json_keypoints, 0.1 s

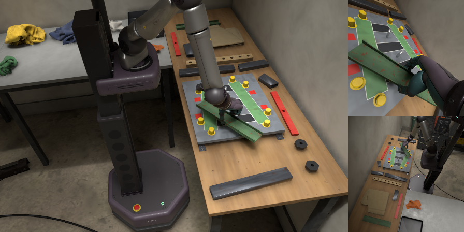R 416 -212 940, 0 0 -100, 82 57 0, 53, tips 15 14 125, 24 81 126, 7 82 125, -10 43 56, -22 42 51. Base. Camera 104 -1042 1804, 7 71 -70, 99 -15 -6
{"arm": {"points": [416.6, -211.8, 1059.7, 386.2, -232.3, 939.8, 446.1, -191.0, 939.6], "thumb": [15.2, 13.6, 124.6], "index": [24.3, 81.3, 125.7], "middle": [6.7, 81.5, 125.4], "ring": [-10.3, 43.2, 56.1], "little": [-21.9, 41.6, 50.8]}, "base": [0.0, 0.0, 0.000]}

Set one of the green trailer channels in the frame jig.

{"arm": {"points": [407.2, -181.9, 1062.0, 381.1, -193.7, 941.9, 433.2, -168.9, 942.0], "thumb": [18.2, 49.6, 114.6], "index": [22.5, 61.4, 122.6], "middle": [5.8, 63.5, 120.4], "ring": [-10.8, 42.7, 55.8], "little": [-21.5, 41.6, 50.7]}}
